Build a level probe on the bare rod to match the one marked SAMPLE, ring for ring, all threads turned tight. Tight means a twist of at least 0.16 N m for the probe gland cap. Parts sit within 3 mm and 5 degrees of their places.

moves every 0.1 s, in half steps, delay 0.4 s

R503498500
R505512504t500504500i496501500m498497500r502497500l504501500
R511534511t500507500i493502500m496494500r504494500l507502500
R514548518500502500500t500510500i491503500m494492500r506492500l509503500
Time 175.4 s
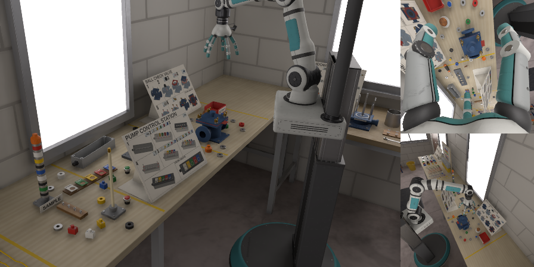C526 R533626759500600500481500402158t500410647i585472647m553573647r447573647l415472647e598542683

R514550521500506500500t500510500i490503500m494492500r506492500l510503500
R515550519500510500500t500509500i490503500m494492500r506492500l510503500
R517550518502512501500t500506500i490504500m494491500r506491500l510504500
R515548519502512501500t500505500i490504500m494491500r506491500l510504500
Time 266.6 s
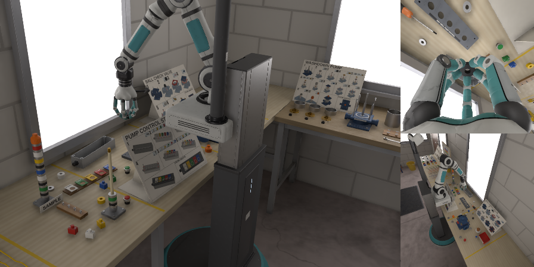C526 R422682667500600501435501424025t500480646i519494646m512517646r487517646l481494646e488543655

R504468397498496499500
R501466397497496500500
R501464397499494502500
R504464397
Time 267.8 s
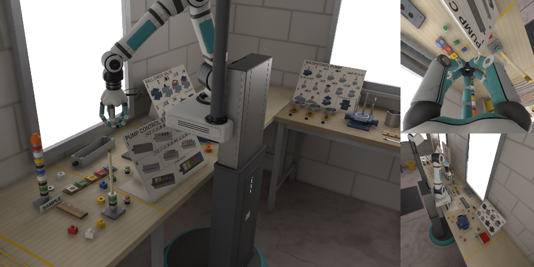C526 R424662598500600501444501417025t500480646i519494646m512517646r487517646l481494646e497540636

R507484399498496499500
R506488414
R507490435499498502500
R506492466
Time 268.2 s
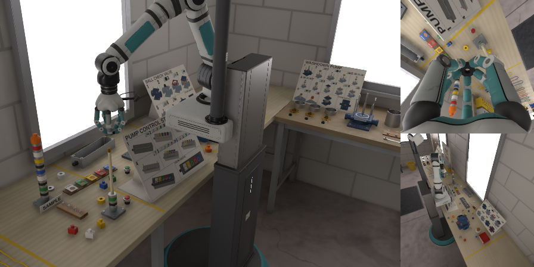C526 R425658574500600501447501415025t500480646i519494646m512517646r488517646l482494646e494543628

R502496491
hold
hold
hold
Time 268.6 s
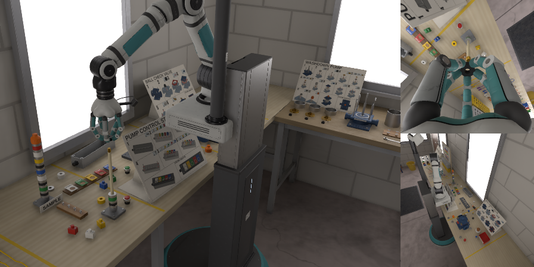C526 R426656560500600501448501415025t500480646i519494646m512517646r488517646l482494646e492545621

hold
R502498504
hold
Rl521505487
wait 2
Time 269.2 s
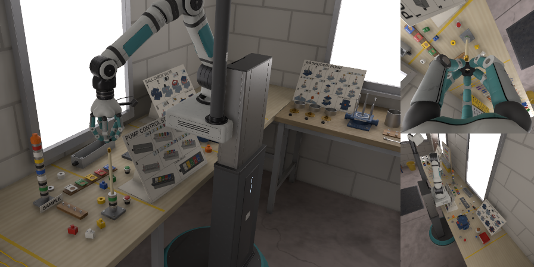C526 R426656560500600501448500415025t500480646i519494646m512517646r488517646l482494646e492545621

R502512504498500499500
R502526507
R502534507
R503532502
R502524501
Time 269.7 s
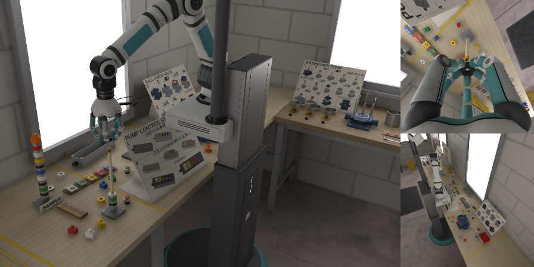C526 R426657560500600500448500415025t500480646i519494646m512517646r488517646l482494646e492546621

R502516501
R503514502
R503512502
hold
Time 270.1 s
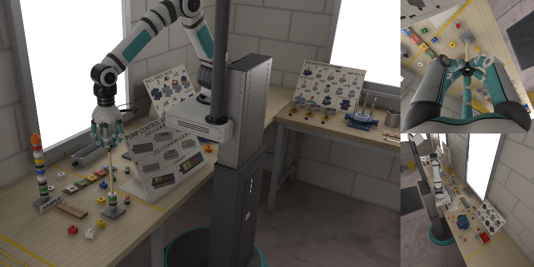C526 R426664561500600500448500415025t500480646i519494646m512517646r488517646l482494646e490547620

hold
hold
hold
R500518503494500495500t500513493i482509489m488483488r514484488l520505488
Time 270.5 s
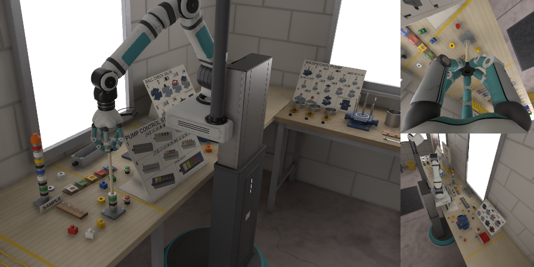C526 R426667561500600500448500415025t500480646i519494646m512517646r488518646l482494646e489548619

R499536504486500489500t500511494i485508491m490485490r512487490l517504490
R499544507481498482500t500509496i488508493m491487492r511488492l515503492
R498542509476496479500t500508496i489507494m492488493r510490493l513502493
R498542509474494478500t500507497i490506495m492489494r509490494l512502494
R498544509474494478500m492489493r508491494l510501495
